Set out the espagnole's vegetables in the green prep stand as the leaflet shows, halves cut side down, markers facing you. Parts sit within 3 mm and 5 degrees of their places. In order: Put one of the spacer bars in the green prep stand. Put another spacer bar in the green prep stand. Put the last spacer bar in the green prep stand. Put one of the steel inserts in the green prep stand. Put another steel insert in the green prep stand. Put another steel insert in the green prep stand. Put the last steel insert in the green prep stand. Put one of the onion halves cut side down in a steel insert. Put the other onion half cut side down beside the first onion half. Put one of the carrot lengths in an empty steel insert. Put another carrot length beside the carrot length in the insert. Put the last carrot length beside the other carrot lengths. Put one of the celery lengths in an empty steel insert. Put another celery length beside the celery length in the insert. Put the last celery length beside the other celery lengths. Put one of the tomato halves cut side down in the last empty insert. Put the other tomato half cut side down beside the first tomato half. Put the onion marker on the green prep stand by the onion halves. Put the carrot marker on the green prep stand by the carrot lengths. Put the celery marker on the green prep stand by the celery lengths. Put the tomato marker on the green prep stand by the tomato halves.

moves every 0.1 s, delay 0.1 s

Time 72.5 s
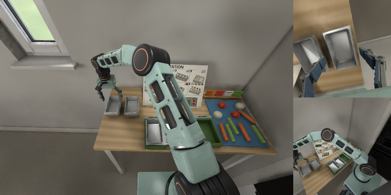C547 R441652389500600500400500501106e502550336

R501508500500500500495
R501515500
R500520500
R500519500
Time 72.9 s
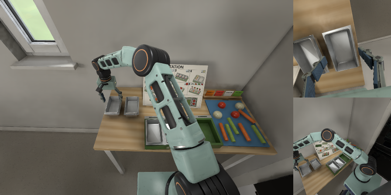C547 R441655389500600500400500501101e502552336

R500516500
R501512499
R500506500
hold
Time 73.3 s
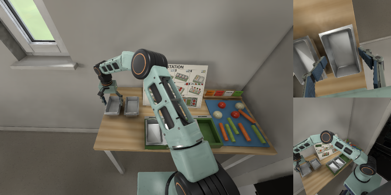C547 R441663389500600500400500501101e501555338

R500500500
R500500500500500500477
R500500500
hold
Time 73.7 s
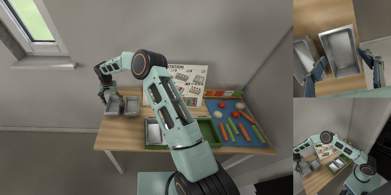C547 R441663389500600500400500501099e501555338

hold
hold
hold
hold
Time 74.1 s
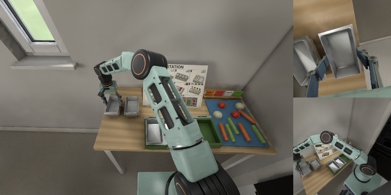C547 R441663389500600500400500501085e501555338

hold
R501489500e504495500
R503478499e508487497
R511465495e514474493
R521460488e522464488
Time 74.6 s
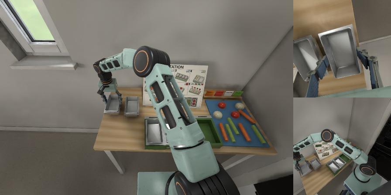C547 R442657389500600500400500501085e502553337

R534464481e531458484
R545474475e536458481
R551485472499499500500e537461479
R553492471e536466478
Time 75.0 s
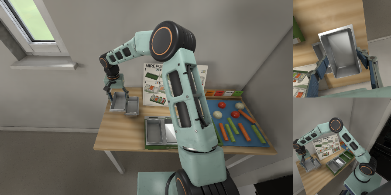C547 R458643380499600501400499501085e515535330

R554497470e533471477
R554499470e530474475
R554499471e528477473
R553499471e525479472
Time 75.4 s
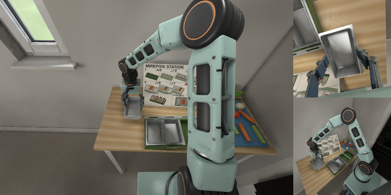C547 R482642367499600501400499500085e530521319

R553499470499499499500e523480470
R553499471
R553499471
R554499472
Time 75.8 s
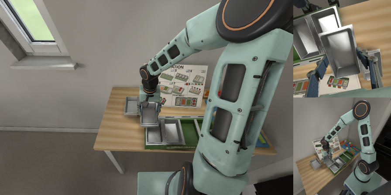C547 R506642354500600501400500499085e541511305

R554499473
R554499475
R556499478
R557499482
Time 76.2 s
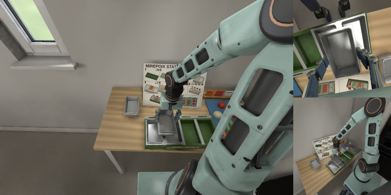C547 R533642342500600500400500499085e548505288

R559499487499499500500e516498484
R558500492e520501490
R549504498e519505498
R538509502e519507504
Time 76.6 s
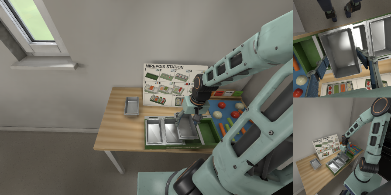C547 R557643338499600500400499498085e556505283

R522513502e516508509
R508515501
R500509501
hold
